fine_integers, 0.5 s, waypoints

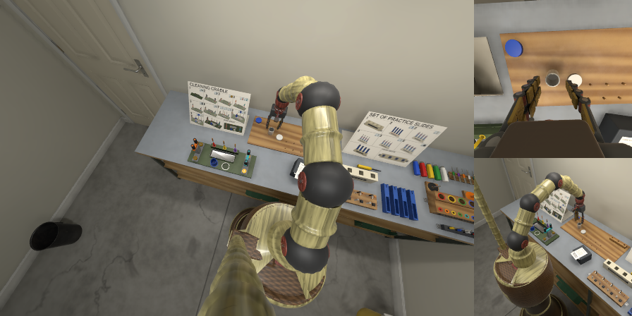R 704 168 108, -1 0 -100, 4 -100 0, 58. Base. Camera 37 213 1017, 37 12 -92, 31 -95 0
70352,16771,10760,-31377,-618,122,5825,0,0,0

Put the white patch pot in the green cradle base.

70355,16748,5592,-31361,-619,5,3326,25,18,1
